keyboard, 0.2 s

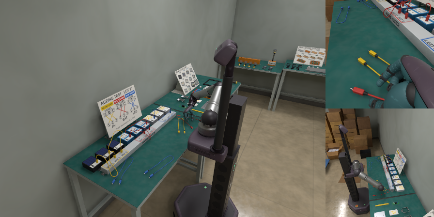R 246 987 1625, 23 80 -55, -92 -1 -39, 13, tips 15 27 124, 15 66 125, 6 44 74, -10 40 66, -21 39 59. Base. Camera 1040, 0 47 88, 100 0 0

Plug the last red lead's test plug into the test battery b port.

> d1 f7 s9
